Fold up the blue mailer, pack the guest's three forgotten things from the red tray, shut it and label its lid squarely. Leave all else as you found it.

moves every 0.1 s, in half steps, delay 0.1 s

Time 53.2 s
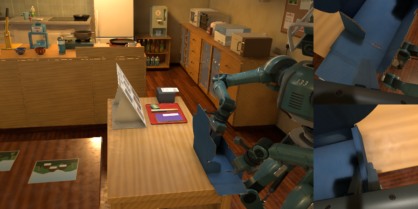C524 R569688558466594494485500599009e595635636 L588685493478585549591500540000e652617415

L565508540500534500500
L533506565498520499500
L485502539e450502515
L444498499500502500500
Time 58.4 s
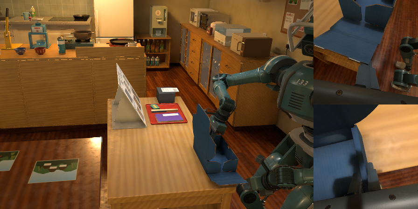C524 R569688558466594494485501599009e595635636 L594689480466569564592511537000e670616412

L493454525510458487500
L494464528503466488500
L493472525499472488500
L494482515499484493500
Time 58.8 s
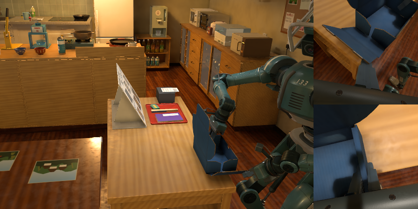C524 R569688558466594494485500599009e595635636 L592679485454570555578501563000e673613411

L497494503501494498500
L498500499
hold
L497498503498496499540
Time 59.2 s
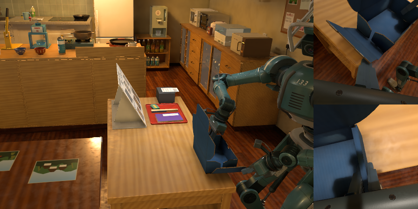C524 R569688558466594495485500599009e595635636 L592678486453571553575500566000e672613411

L484482506496482494540
L473468512493468490540
L471464520491460490540
L474468524492456488537
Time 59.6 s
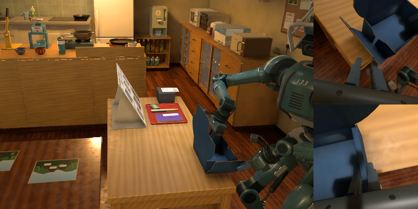C524 R569688558466594495485500599009e595635636 L588673488449575542563500578024e668614411

L478474525493456486500e416508517
L482478527494458484500e405502526
L485482533494460484500
R506500492500496500505 L488490541497460483500
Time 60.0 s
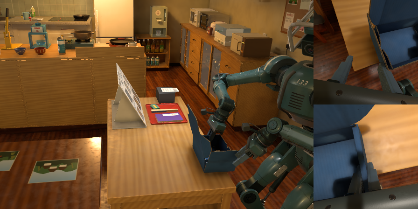C524 R569688559466594494486501599010e595635637 L584667493447582519535500594055e652616415

L489496545497458481500
L492502549498458479500
L493510550500460480500
L493520550502464481500
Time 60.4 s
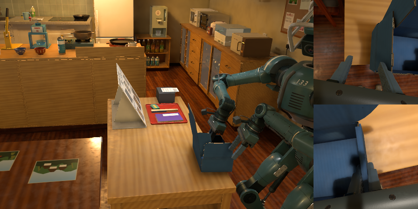C524 R569688559466594495487500599011e595635636 L582666502455589501505501600055e630617426

L488534547504470482500
L487544540504478486500
L491550525503490493500
L496550514502498496500
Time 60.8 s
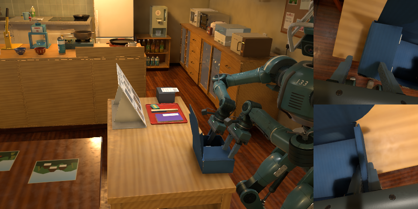C524 R569688559465594495486500599010e595635636 L580673511465594495485500599056e617622439

L499546502
L502540495
L502532490
L501530487
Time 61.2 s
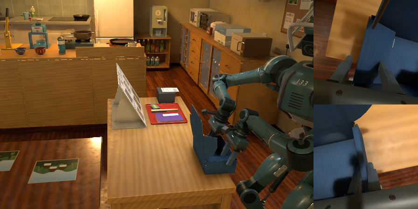C524 R569688558466594495485500599009e595635636 L580682511466594495485500599056e618626440

L493542486e509510495
L485552485
L486542487
L492526492
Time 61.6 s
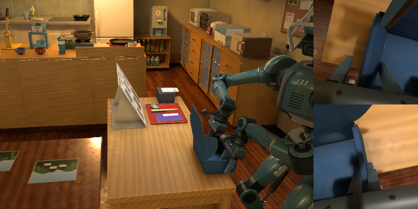C524 R569688558466594494485500599009e595635636 L578691508466594495485500599056e620629439

L497514497
L499510497
hold
hold
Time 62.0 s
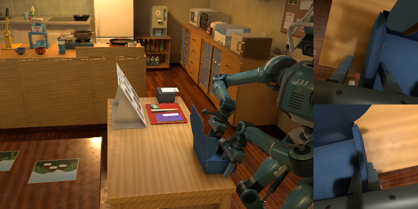C524 R569688558466594494485500599009e595635636 L577693508466594495485500599056e620631439

L500500500500498500460
L500498500500498500460
L500496500500500500460
L499496497499500502462
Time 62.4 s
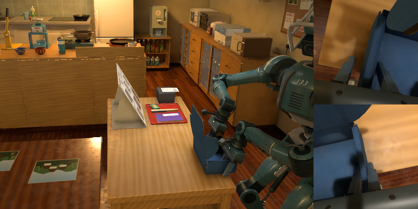C524 R569688558466594494485501599009e595635636 L577693508466594496485499599043e620631439

L498496495
L499494493496498498500
L498492495
L498492499500500500494
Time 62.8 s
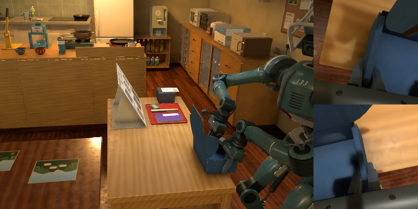C524 R569688558466594494485501599009e595635636 L577692508467594495485500599010e620630439

R500500500502500501500 L499494502
L499494502
hold
hold
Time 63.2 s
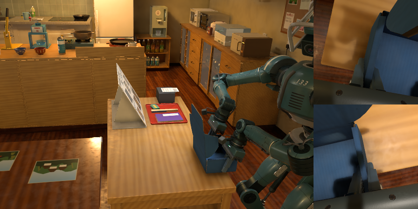C524 R569688558466594494485501599009e595635637 L577691508466594494485501599009e620630440

hold
L499504502
L499512502
L502516501
L500516500
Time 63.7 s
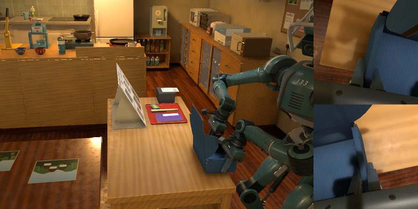C524 R569688559466594495485500599009e595635636 L577692508466594494486501599009e620631440

L500512500
L500516500500498500500
hold
hold
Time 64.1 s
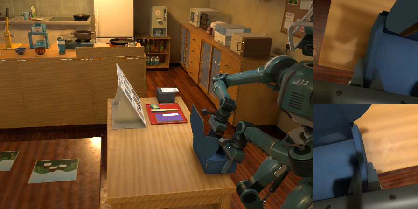C524 R569688559466594495485500599009e595635636 L577693508466594495486500599009e620631439

hold
hold
L500508500500498500503
L500502500
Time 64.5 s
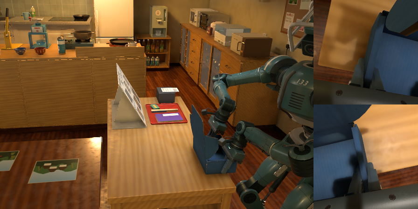C524 R569688559466594495485500599009e595635636 L577693508466594495486500599009e620631439

L500498500
L500492500
L500486500
L500482500
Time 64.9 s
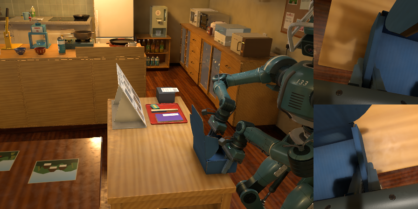C524 R569688558466594494485500599009e595635636 L577693508466594495485500599012e620631439

L500488500
hold
hold
L500500500500500500496
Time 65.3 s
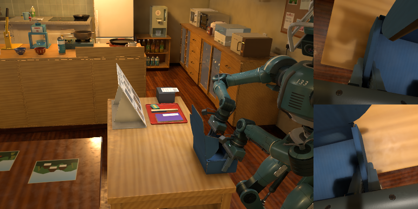C524 R569688558466594494485500599009e595635636 L577691508466594495485500599012e620630439

hold
hold
hold
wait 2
L500508500
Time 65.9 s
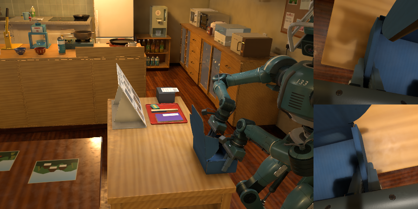C524 R569688558466594495485500599009e595635636 L577691508466594495485500599009e620630439

L500516500
L500522500
L500528500501498498497
L502528501501498498506
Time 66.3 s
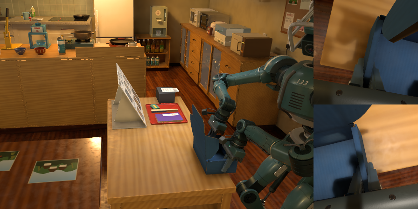C524 R569688558466594495485500599009e595635636 L577692508465594495485500599010e620631439

L502526501
hold
hold
hold
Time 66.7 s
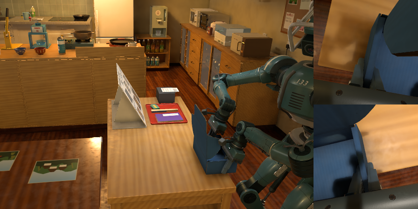C524 R569688558466594495485500599009e595635636 L577694508465594495485500599010e620632439

hold
L502516501
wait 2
R504488500500500500540 L502506501e498496499
R509472500500500500540 L502498501
R517436501500500500540
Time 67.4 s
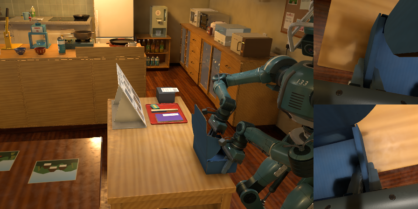C524 R570687558466594495485500599016e595634636 L577694508465594495485499599009e620631439

R523406512500500500540
R508406541500500500540e505448539
R484422570500500500540e524446565 L498498499
R465440585498500504540 L490496498
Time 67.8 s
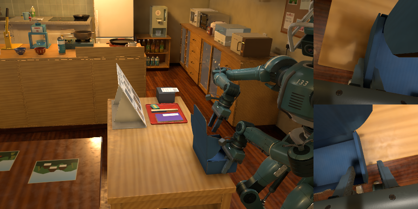C524 R572669564465594495485500599052e594627640 L577694508466594495485500599009e620631440

R450454589499500508540 L482494496
R440466591500500511540 L477496497
R433472593499500513535 L477496497
R431474592499500513500 L477494497
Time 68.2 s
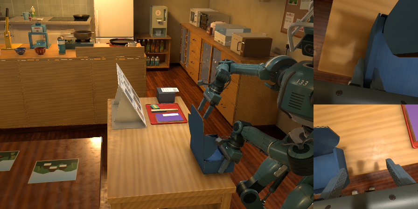C524 R561659584460591494485500599088e605619656 L573693507466594495485500599009e619630440

R431474592499500513500 L479494497
R431474592499500513500 L487498499
R438476586499500513500
R461486553499500508500
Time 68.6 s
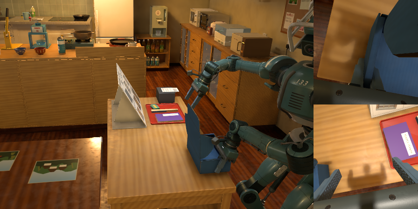C524 R546653604451587492485500599110e617615667 L570692507466594495484500599009e618630441

R487494519 L500500500
hold
hold
hold
hold
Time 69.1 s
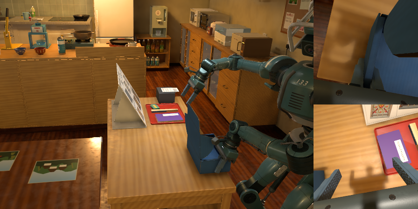C524 R543652608449586492484500599110e620614669 L570692507466594495485500599009e618630441

R501502498
R501502498
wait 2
B500499500
B500495500
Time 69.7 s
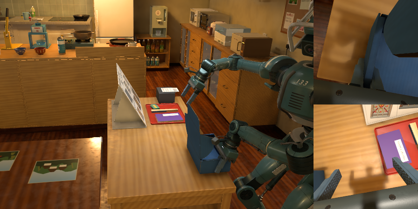C524 R543652608449586492484500599110e620614669 L570692507466594495485500599009e618630441

B501490500
B502484500
B503479501
B504475501
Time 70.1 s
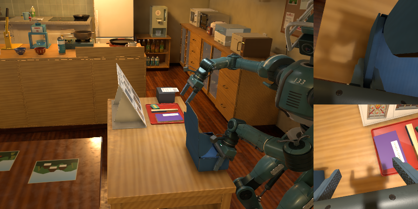C524 R542652613449586492484500599110e619614673 L568692512466594495485500599009e617630444

B504472501
B505469501
B505467501
B505465501
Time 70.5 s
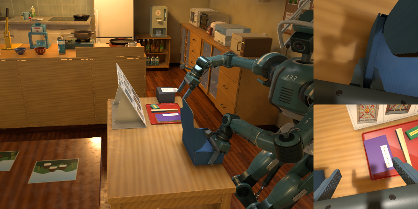C524 R538652625449586492484500599110e615614684 L565692524466594495484500599009e614630456

B505464501
B505464501
B505465501
B505466501
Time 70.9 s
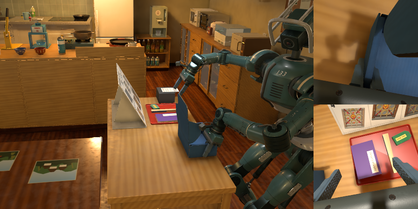C524 R533652640449586492484500599110e610614699 L560692539466594495484500599009e610630471

B504468501
B504471501
L500498500 B504475501
B503480501
